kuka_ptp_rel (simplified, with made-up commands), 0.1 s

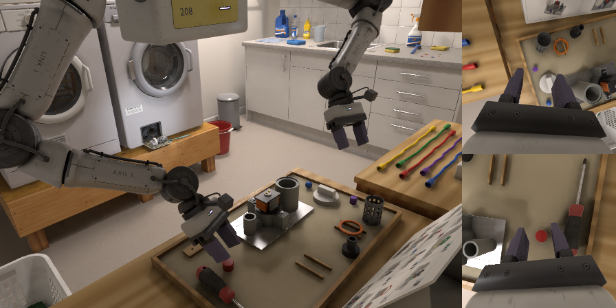R joints 4 46 -63 108 -15 -44 -114, 334 -201 69, 61 19 -76, 30 -95 0, 42. L joints 69 56 -125 123 -1 -46 -90, 387 231 191, 55 -25 -80, -42 -91 0, 52. Torso joints 747. Base. Camera 761 -579 570, -65 62 -43, 70 71 -4

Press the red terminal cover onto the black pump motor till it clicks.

L: PTP_REL {A1 0.00, A2 0.05, A3 -0.03, A4 0.03, A5 -0.01, A6 0.01, A7 -0.02}
